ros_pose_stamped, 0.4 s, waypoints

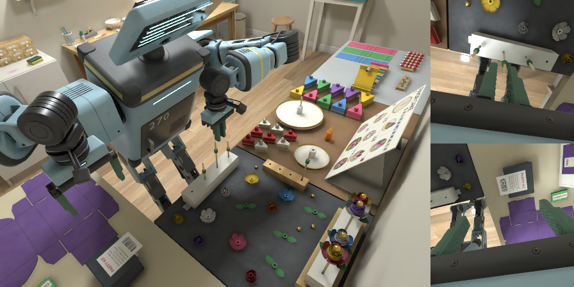R 321 -382 364, 0 0 -100, 0 -100 0, 110. L 319 39 228, 3 0 -100, 1 -100 0, 17. Base. Camera 772 -450 819, -51 52 -68, 76 65 -7
right_pose: {position: {x: 0.3207, y: -0.3818, z: 0.3642}, orientation: {x: -1.000, y: 0.000, z: -0.001, w: 0.001}}
right_gripper: {position: 0.1100}
left_pose: {position: {x: 0.3189, y: 0.0394, z: 0.2275}, orientation: {x: 1.000, y: 0.003, z: 0.013, w: 0.000}}
left_gripper: {position: 0.0169}
base: {forward: 0.0000, left: 0.0000, turn_left: 0.000}

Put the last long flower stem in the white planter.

right_pose: {position: {x: 0.3211, y: -0.3813, z: 0.3640}, orientation: {x: -1.000, y: 0.000, z: -0.001, w: 0.000}}
left_pose: {position: {x: 0.4437, y: 0.1091, z: 0.2249}, orientation: {x: 1.000, y: 0.003, z: 0.006, w: -0.002}}
left_gripper: {position: 0.0239}
base: {forward: -0.0001, left: 0.0002, turn_left: 0.000}
